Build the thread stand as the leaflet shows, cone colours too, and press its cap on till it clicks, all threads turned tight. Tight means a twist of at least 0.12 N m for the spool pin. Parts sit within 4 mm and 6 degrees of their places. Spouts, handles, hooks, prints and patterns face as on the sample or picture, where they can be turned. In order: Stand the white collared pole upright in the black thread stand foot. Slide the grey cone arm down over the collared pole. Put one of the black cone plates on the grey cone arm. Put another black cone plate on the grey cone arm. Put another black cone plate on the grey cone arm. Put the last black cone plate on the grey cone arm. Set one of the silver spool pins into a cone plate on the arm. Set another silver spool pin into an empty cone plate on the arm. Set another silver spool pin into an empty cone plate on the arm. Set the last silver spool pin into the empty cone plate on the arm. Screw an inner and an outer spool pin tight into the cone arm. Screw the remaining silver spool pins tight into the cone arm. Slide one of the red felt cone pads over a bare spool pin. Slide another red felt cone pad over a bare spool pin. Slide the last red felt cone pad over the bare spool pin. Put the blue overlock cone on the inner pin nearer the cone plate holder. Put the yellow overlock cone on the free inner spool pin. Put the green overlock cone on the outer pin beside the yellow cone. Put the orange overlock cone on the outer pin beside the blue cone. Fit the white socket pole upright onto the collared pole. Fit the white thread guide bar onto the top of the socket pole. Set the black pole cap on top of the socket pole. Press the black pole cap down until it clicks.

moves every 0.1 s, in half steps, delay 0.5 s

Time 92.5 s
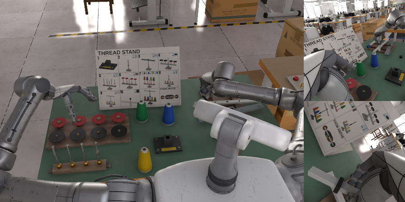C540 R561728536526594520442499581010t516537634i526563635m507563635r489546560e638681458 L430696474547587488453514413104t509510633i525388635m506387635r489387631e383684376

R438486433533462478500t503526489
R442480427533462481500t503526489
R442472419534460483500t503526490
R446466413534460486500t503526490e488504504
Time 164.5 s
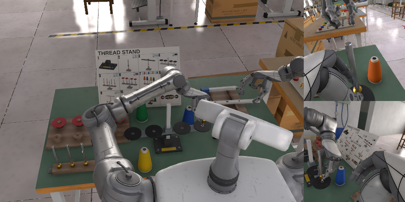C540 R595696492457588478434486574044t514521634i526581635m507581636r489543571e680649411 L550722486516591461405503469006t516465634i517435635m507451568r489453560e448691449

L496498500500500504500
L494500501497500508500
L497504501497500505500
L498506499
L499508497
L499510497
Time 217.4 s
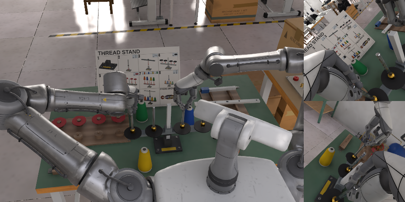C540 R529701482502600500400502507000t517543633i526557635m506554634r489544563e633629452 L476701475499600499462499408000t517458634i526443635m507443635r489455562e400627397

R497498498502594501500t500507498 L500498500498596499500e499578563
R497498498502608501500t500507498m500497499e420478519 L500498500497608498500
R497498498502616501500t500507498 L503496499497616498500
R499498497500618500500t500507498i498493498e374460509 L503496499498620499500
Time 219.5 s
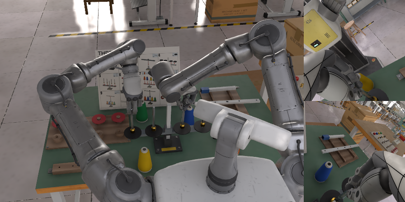C540 R527701482500600500585499553000t517544634i527555636m506552634r489547561e583611450 L476701477500600500476500597000t517457633i526442636m507444635r489454560e422648435

R503498495500392500500i499499499m500499500e600510505 L500498496500392500500
R506500494501390503500 L500496496502390501500m500501500
R505498496499390502500e621532502 L500496496503390499500e439476420
R506500499499388502500 L502498497501388498500
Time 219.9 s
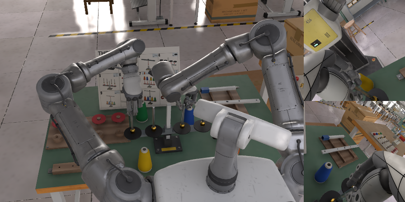C540 R528701482501600500579499561016t516535634i526567636m507567635r489544568e587611451 L475700477499600500466500594015t516465634i526433636m507433635r489456569e419647432

R506500499499388502500e616542492 L500498496501388498500e455464413
R507500500498394503500 L500498496503392499500
R506498499498404503500e569522484 L503496495504402498500e483452436
R504498500498412503500e535494482 L503496495504412498500
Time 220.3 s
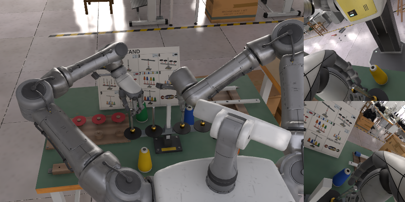C540 R528701482501600500513500599017t516534634i525567635m507567636r489543571e610614451 L475700477498600500410498543018t516466634i526432636m507432635r489456571e406642417

R503498502499418502500 L503496495503420499500
R502496504501426503500 L503498495503426499500
R500498504501432503500e510540518 L505498496503430499500
R499498502499428502500e524600545 L507498497503428499500e508498510
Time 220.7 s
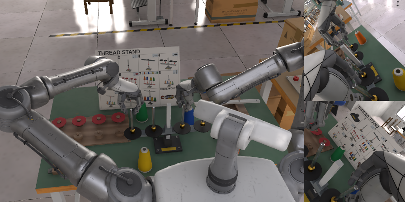C540 R529701482502600499438502578016t516534634i525567635m507567636r489543571e629621448 L475701476498600499407498464018t516466634i526432636m507433635r489456571e399633400

R503500499498414499500e514636561 L507498500503414499500
R504498500497400501500 L507498500502400501500
R503498499497394501500 L506498499502394501500
R499498497497390501500 L504496498502392501500e574464581
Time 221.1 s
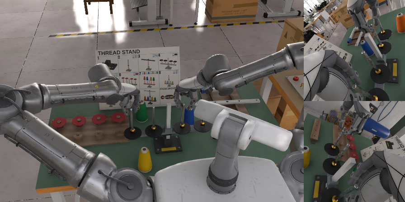C540 R529701482501600500405501531016t516534634i525567635m507567636r489543571e631621448 L475700476499600499442498419018t516466634i526432636m507433635r489456571e399629396

R498500499498388499500 L502498497501390503500
R498500499499388497500e388534537 L504498498501390503500e600458581
R498500499499390497500e384508525 L504498500499390502500
R497498498499400497500 L504498498498400503500
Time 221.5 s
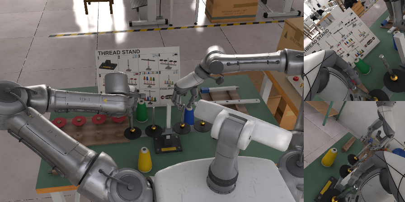C540 R529701483500600500406501466016t516534634i525567635m507567636r489543571e629645459 L476700476500600499505499400018t516466634i526432636m506433635r489456571e405626405

R498498499500440496500 L503498495498440503500
R501498498502480497500
L503498495499496502500
hold
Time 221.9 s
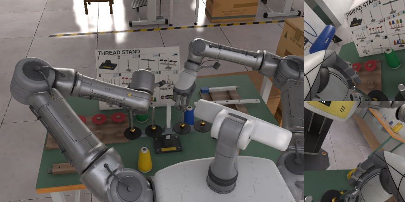C540 R529701483499600500461499408016t516534634i525567635m507567636r489543571e608652467 L476700476501600501576500435018t516466634i526432636m506433635r489456571e424618420

R501498498501500498500
R500500500t500501500i500499500m500498500 L500500500498502499500t500497500i500503500m500502500
R498500499501502498500t501503500i500496500m500495500 L498500499498504499500t501495500i500506500m500505500
R499498497500506500500i500496500m500495500 L499500497500506500500t501495500i500506500
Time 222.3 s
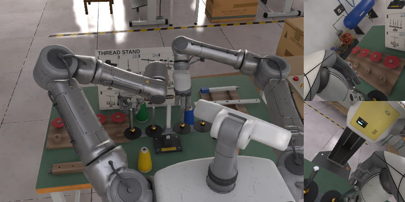C540 R528701483500600499497499400016t516534634i525567635m507567636r489543571e601652468 L476700476500600501594500467018t516466634i526432636m507433635r489456571e431616425

R499498497500508500500t500503500i500495500m500494499 L501498498500506500500t501495500i500506500m500505500
R502498497500508500500t500503501i500495500m500494500 L501498498500506500500t501495500i500506500m500505500
R503498499500506500500t500503500i500495500m500495500 L501498498500508500500t501495500i500506500m500505500
R501498498502506501500t501504500i500495500m500501500e503496499 L501498498500508500500t500499499i500502499m500500499
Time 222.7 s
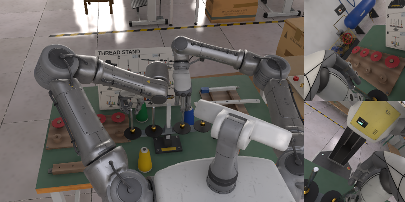C540 R528701483500600500497500400015t516535634i525567635m507566636r489543571e600652468 L476700476500600500594500466015t516465634i526434636m506434635r489456571e430616425

R501500498502508501500t500501500i500495500e503494499 L501498498500506500500t500495498i499502499m500502499r500500499
R502498497500508500500t500504499i500499499m500496498 L502498497500506500500t501490496i499503498m500504498r500500497
R501498498500508500500t501508497i499498498m500492497r500500497 L501498498500508500500t501490497
R501498498500518500500t501508497m500494498 L499498497500520500500t500493498i499502499m500503498r500500497
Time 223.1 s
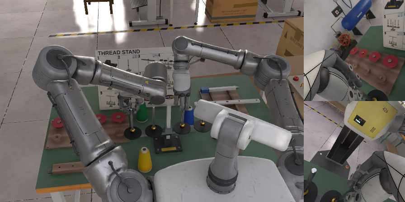C540 R528701483501600500491500400005t517539635i525560635m507559636r489543571e601652468 L476700476500600500593500462003t517460635i526442636m507440636r489456571e429617424

R504500498500558500500t501508498i499497499r500500497 L499498497500560500500t500493498m500504498r500500497e452514471
R505498496502598501500t500508498r500500497 L500498496501598498500t500492498r500500497
R505498496502616501500t500509497i499496499m499494498r500500497e609470468 L499498494499616497500t500491497i500503499m500504498r500500497e398542425
R505498496502620501500t501510497r500500497 L497500493499618497500t500490497i499504499m500505498r500499497
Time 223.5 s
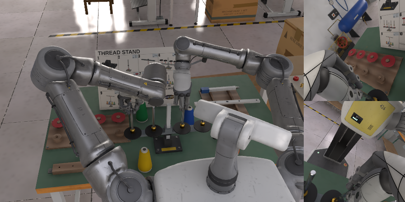C540 R528701483501600500486500401001t517540634i526557635m507559635r489543571e603651467 L476700476500600499590500457000t517458634i526444635m507440635r489456569e428617423

R504498498502618501500t501510496i499495498r500501497e587440450 L496500495501618498500t500490497r500499497e418542416
R502498497501612503500t501510497i499495498m500494497r500501497 L495500497501612498500t500491497m499506497r500499497
R502498497502596504500t501509497r500501497e537420452 L497498498502598497500t500491497e462516444
R503498495502580504500t501509497e510418457 L497498501502582497500t500491497r500499498
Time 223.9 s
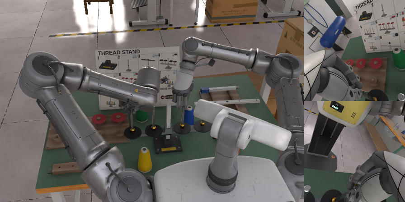C540 R528701483501600501440501420000t517542634i525558635m507558635r489543567e619647463 L476700476500600499558499418000t517458634i525444635m507440635r489456566e413622413

R503498495501574503500e493422463 L497498501501574498500t500491496
R501498494502572501500t501509497r500501499 L497498501498572499500t500491496m500507497r500499499
R500498493502572501500e487472490 L499498502499572497500t499491497e502510515
R500498496503574502500 L501498503499574497500t501491497i499505498m500506498e492544528
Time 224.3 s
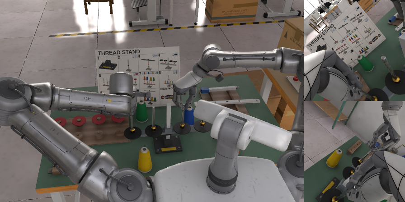C540 R529701483502600500400502492000t517543633i526558635m506557635r489544563e633632453 L476701476499600499477498403000t517457634i525444635m506440635r489455562e400628398

R498498496503582502500t500508497r500501499 L500498500500584500500e491574549
R497498498502598501500 L501498498498598499500
R497498498500610500500e411474518 L503498499497610498500
R498498499501616498500 L504498500497618498500
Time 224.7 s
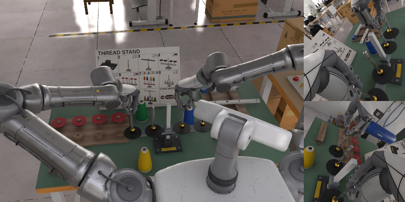C540 R529701482502600499411502545000t518544633i526559635m506555634r489545561e631620447 L475701476499600499429499429000t518456633i525444635m506440635r489454560e400628396

R499498497501618498500e369460506 L504498500498620499500
R499498497501618498500 L504498500498620499500
R499498497502620497500e368478496 L506498499497620501500e580522592
R499498497501620498500 L507498500497620501500e584508580
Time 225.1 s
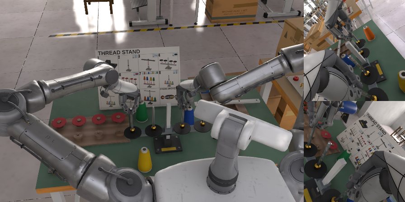C540 R528701482500600499459501591000t518544633i526559635m506555634r489546560e621618450 L474701476499600500401499488000t518456633i525445635m506440635r489454560e401640408

R500496496499596497500 L507498500497598501500
R501496494499550497500 L506498499498552503500
hold
R502496497t500507498i498495498m500498499
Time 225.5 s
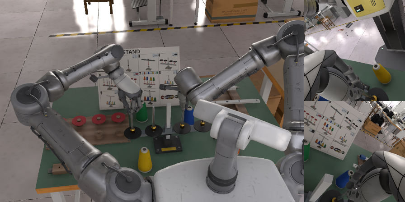C540 R528701482499600500543501590000t518544633i526558635m506554634r489546560e594611451 L475701477501600501427500569000t518456633i525445635m506440635r489454560e414647427

Rt500505499i499496499m500499500
Rt500505499
Rt500506498m500498499
Rt500506498i498495498r500500501 L502498497500502500500t501491497
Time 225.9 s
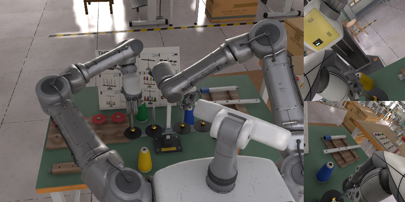C540 R527701482500600501584500554000t518544633i526558635m506554634r489546560e583611450 L475701477500600499475501597000t518456633i525445635m506440635r489454560e422648435

R503498499500504500500t500504498i498497498m500499499r500500502 L504496498500504500500t500493498i499502499m500504498r500500501
R504496500500510500500t499498499i499502499m501505500r500498505 L504496498502510501500t499501500i500496500m501499499r500502505
R504496500499504502500t499492500i500507500m501511501r500499506 L504496498502504501500t498508501i501489501m501494500r500502509
R503496499499490502500t498491501i500507500m500512501r500499506 L505498496500490500500t498510501i501489501m501493500r500500507
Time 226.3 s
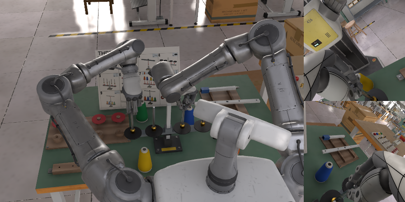C540 R527701482501600500584499554000t517544634i526559636m506554634r489546560e583611450 L475701477500600499475501597000t518456633i525445635m506440635r489454560e422648435

R504498498500460500500i500506500m500511501r500499506 L502498497500458500500t498509500i500490500m501494500r500501506e482494484
R504498498500422500500i500503500m500504500r500499505 L499498497502422501500t499504500i500496500m500497500
R503498495500398500500i500501500r500499503 L500496496502398501500m500500501e440488444
R503498495499390502500m500499500e607516505 L500498496501390498500i500501500m500501500
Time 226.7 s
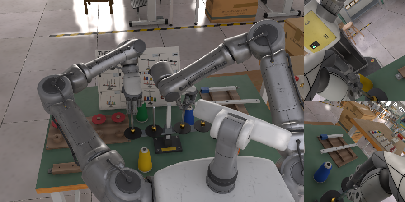C540 R528701482500600500586500551003t517541633i526562635m507559634r489545565e583611450 L476700477500600500478500598002t517458634i526441635m506437635r489456565e422648435

R505500496499390502500 L500498496501388498500e435480422
R507500497499390502500 L500498496501390498500
R507500497499390502500e620544496 L500496496503390499500e448466414
R507500500499390502500 L500498496503388499500
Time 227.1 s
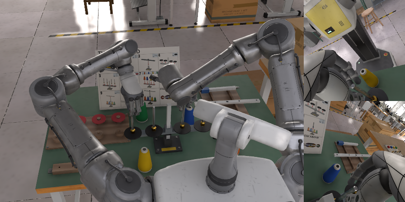C540 R528700483501600500551500586017t516534634i526568635m507568635r489544571e595611451 L475701477499600500434499575018t516466634i526432635m507432635r489457571e414646428

R507500500500396504500e584530486 L501496494504396498500e475454426
R504500500498406503500 L503496495504408498500
R504498500499416502500e516484482 L503496495504418498500
R503498502499424502500 L503500495502424497500
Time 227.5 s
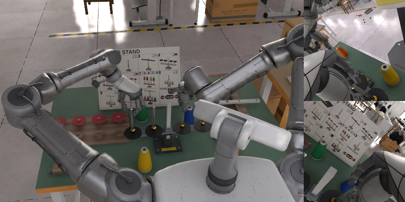C540 R528701482502600499472501596017t516534634i526568635m507567635r489543572e619617451 L475701476498600499400498503017t516466634i526433635m507433635r489457571e402640410

R501496503499430502500e505516508 L503498495501428498500e501492491
R499498502499432502500e520574536 L504498498502430501500e507490504
R502500501499422502500e522626556 L507498500502422501500
R504500500499406502500e500634561 L508498498503406499500
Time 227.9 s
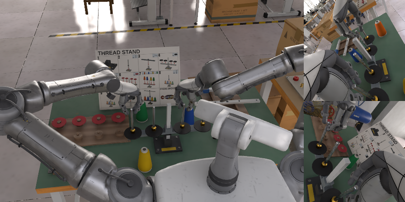C540 R529701482502600500416502554017t516534634i526568635m507567635r489543572e630618447 L475700476499600499422498437017t516466634i526433635m507433635r489457571e398632397

R503500499497396501500 L506498499503396499500
R499498497498390499500 L504498498502392501500e564470579
R499498497498388499500 L504498498501390503500
R500500500498390499500e395542541 L504498498501392503500e594460584
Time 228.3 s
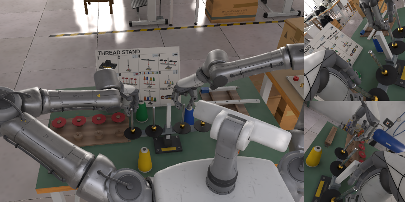C540 R529701483501600501400501503017t516534634i526568635m507567635r489543572e633631452 L475700476499600499466499406017t516466634i526433635m507433635r489457571e399630397

R498500499499390497500e384524532 L503498499499390502500
R497498498499390497500e380508522 L503498499498390503500
R499498497499418497500 L503498495498418503500
R501500498500462496500 L503498495498462503500
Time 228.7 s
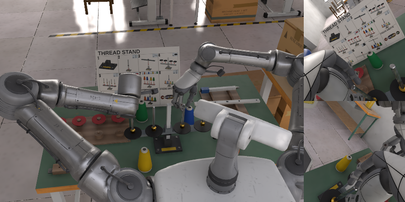C540 R529700483500600501428500431017t516534634i526568635m507567635r489543572e622649463 L476700476501600500544500410017t516466634i526433635m507433635r489457571e410625412

hold
hold
R501498498t500501500m500501500
R500498496503502499500t501504500i500497500m500497500 L503498499498504499500t501497500i500503500m500504500
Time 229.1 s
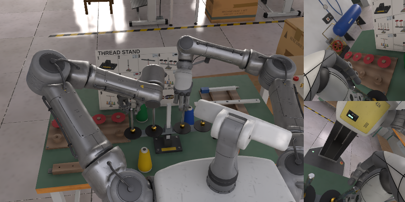C540 R528701484499600499493499400017t516534634i526568635m507567635r489543572e602652468 L476701476500600501593500462017t516466634i526433635m507433635r489457571e428618424

R501498494503506499500t501505500i500496500m500496500 L503498499498506499500t501495500i500504500m500505500
R501498494503506499500t501505500i500496500 L501498498500506500500i500505500m500505500
R502498497500506500500t501505500i500495500m500496500 L501500498500508500500t501496500i500505500m500505500
R501498498500508500500t501505500i500495500m500496500 L501500498500508500500t501496500i500505500m500505500
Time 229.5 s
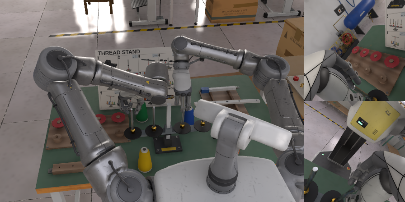C540 R528701483500600499497499400017t516534634i526568635m507567635r489543572e600652468 L476700476499600500594501466017t516466634i526433635m507433635r489457571e430618425

R501500498500508500500t501505500i500495500m500496500 L501498498500506500500t501496500i500505500m499500500
R501500498500506500500t500500499i500495500m500496500 L502498497500506500500t500501500i500505500m500499500
R501498498500506500500t500502499i499499500m499500500 L502498497500508500500t500498499i499501499m500503498
R501498498500508500500t501507498i499498499m500499499r500500499 L499498497500508500500t500494498i499501499m500507498r500500498
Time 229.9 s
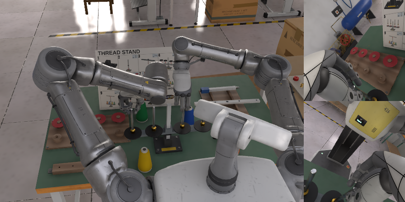C540 R528700483501600501493501400007t517539635i526563635m507563635r489543572e601652468 L477700476500600499592500462006t517461634i526438635m507438635r489457571e429618425

R502498497502516501500t501512496i499497498m500497498r500500497e513496498 L499498497501516498500m500505498r500500497
R502498497502554501500t501509497 L499498497501554498500t500493498i499502499r500500497
R503498495502596501500t501508498r500500497e587482481 L500498496501594498500t500493498m500504498r500500497e422526447
R503498495501616503500t501508498r500500497 L500498496500614500500t500493498i499503499m499505498r500500497
